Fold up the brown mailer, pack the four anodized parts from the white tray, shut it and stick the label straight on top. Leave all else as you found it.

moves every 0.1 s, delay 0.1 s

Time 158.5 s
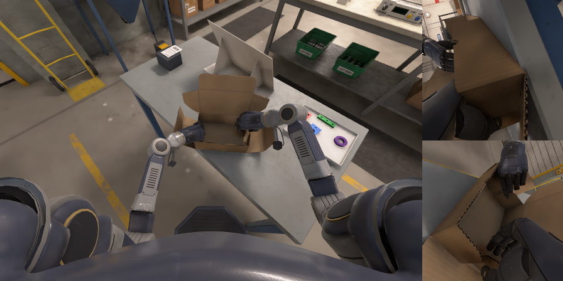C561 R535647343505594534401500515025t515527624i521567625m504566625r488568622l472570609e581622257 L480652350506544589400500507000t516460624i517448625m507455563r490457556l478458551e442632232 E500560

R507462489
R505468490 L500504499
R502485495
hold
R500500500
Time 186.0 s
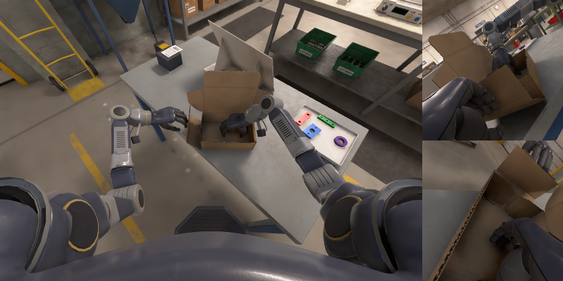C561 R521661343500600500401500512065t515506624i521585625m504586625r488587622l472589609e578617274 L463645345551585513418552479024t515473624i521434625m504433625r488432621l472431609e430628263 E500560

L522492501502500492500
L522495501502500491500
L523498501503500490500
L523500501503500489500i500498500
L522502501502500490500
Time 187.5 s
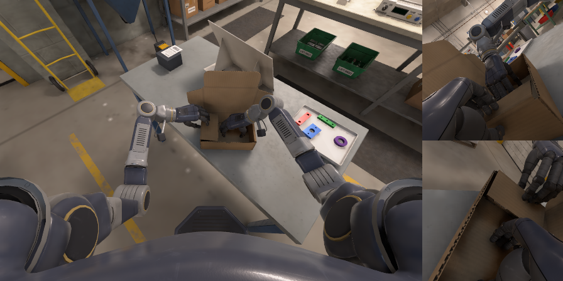C561 R521661343500600500401500512065t515506624i521585625m504586625r488587622l472589609e578617274 L486644347545587518412547490026t515473625i521433626m504433625r488432621l472431609e435628265 E500560

L504507501509503515500i500501499
L504508500511502515500
L503509500512501514500
L502508500511501511500
L502507500509501508500t501499499i500502500
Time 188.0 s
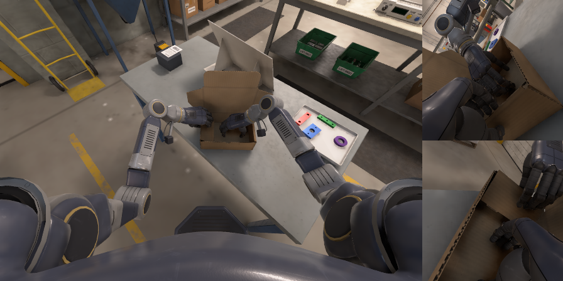C561 R521661344500600500401500512065t515506624i521586625m504586625r488587622l472589609e578617274 L486648348521591535403523500025t515473625i521433625m504433625r488432621l472431609e435629264 E500560

L502507500508501506500
L501507499508501505500
L501509499511499506500i500501500r500503500l500503500
L501510499514498506500t500494499i500502499m500502499r500506500l500505500
L501509498515499505500t501489498i500505499m500503499
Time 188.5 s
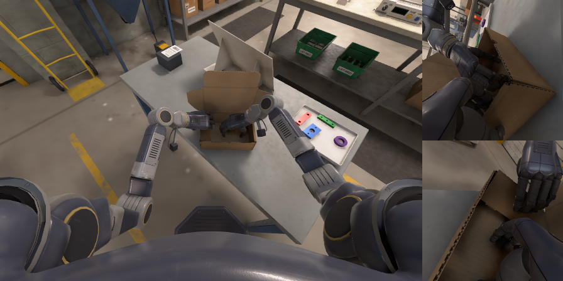C561 R521661343500600500401500512065t515506624i521586625m504586625r488587622l472589609e578617274 L487651349511585551401511503025t515473624i521433625m504433625r488434622l472433609e437630258 E500560

L501508499514499503500t501485496i500507498m500504499
L501506499508499501500t502487497
Lt502490498i500505499m500501500l500501500
Lt502493499i500503500
L501504500500501500500t502496499i500502500m500499500
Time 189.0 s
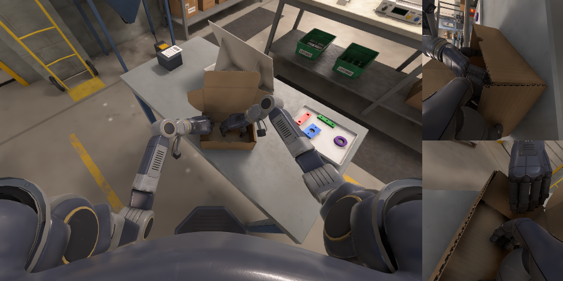C561 R521661344500600500401500513065t515506624i521586625m504586625r488587622l472589609e578617275 L487652349507576564400507502019t514470623i521435625m504437624r488438621l472436609e439632249 E500560

Lt502498500i500501500m500498501
Lt502499500
Lt502496499m500499500
L500505501500500500500t503484496i500508498m500503499
L499507501501500500500t504472489i500515495m500507497
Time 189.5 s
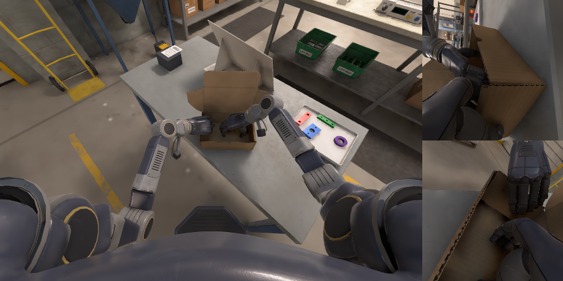C561 R521661344500600500401500512065t515506624i521586625m504586625r488587622l472589609e578617275 L487653349507576565400506503021t515471624i521434625m504435625r488438621l472437609e438632249 E500560

L498509501502500500500t505466485i499518494m500508497
L499510501502500500500t505469486
L500511501502500500500t506471487i499519493m501508497r500502500l500502500
L500511502t507473488m501508497
L500513502501500500500
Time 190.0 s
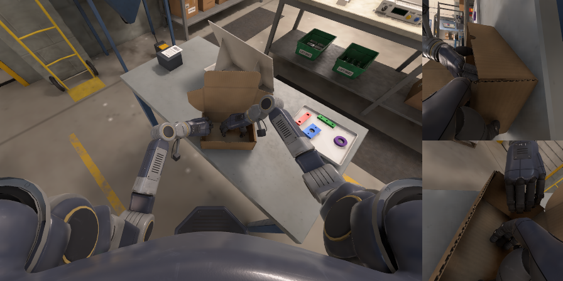C561 R521661344500600501401500513065t514506624i521585625m504586625r488587622l472589609e578617275 L485655350506573568400506503008t512463621i520439624m504439623r488439622l472438609e439632247 E500560

L500514503501500500500t507474488i500515495m500506498r500505498
L500515503
L501516502
L502517502
L502518502
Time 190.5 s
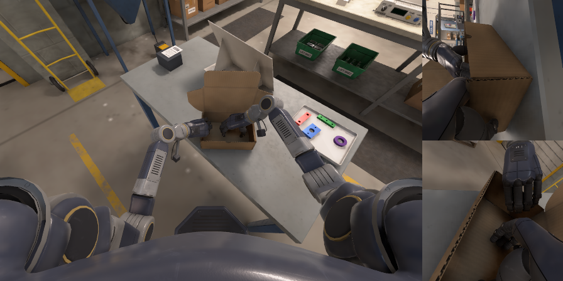C561 R521661344500600501401500513065t514506624i520586625m504586625r488587622l472589609e578617275 L485656351507570571400506503003t511460620i521443623m504441623r487440621l472438609e440632246 E500560

L502518502
L502518502
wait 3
L502517502t507482493i499507497m500502499r501503499
L502516502t507489497i499504499m500501500r501502500
Lt506493499i500501500m500499501r500501500
L501517502t506495500i500500501m500498501
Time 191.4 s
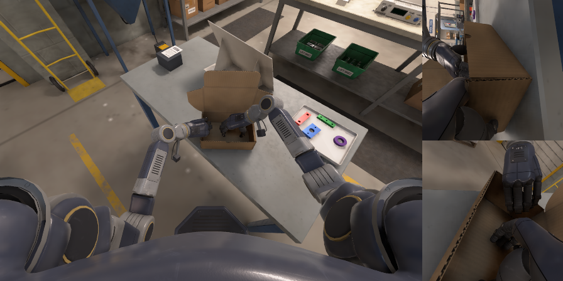C561 R521661344500600501401500513065t514506624i520586625m504586625r488587622l472589609e578617276 L485656351506571570400507502004t510461621i521443623m504441623r488440621l472438609e439632246 E500560

Lt505496499i500499500
Lt504497499i500498500
Lt503495499i500501500m500502500l500503500
hold
L500513502t503496499i500501500
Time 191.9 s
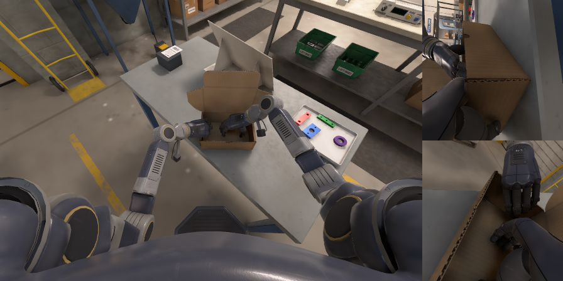C561 R521661344500600501401500513065t514507624i520586625m504586625r488587622l472589609e578617275 L485657351506573568400506502009t513464622i521441624m504440624r487441621l472439609e439632246 E500560

Lt503496499
Lt503496500
hold
Lt502496500m500499501
L500515502t502496499m500500501
L500518502
Lt502495499m500501500
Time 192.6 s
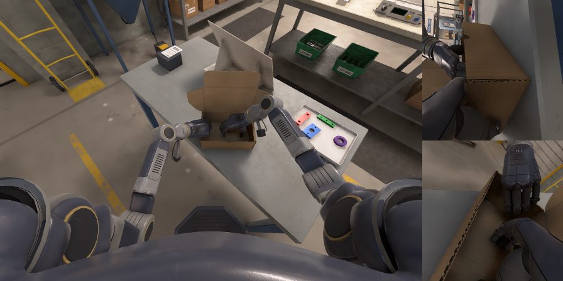C561 R521661344500600501401500513065t514507624i520586625m504587625r488587622l472589609e578617275 L485658351506573568400506502008t514465624i521442624m504441625r487441621l472441609e439632247 E500560

hold
Li500501501
hold
Li500501500
hold
L499515502r500499500
L499510502t502501500i500495501m500496501r500495501l499496501
L499504502t501512501i500486501m500487501r500489501l499491501
L500501502t501518501i500481501m500483501r500485500l499483500
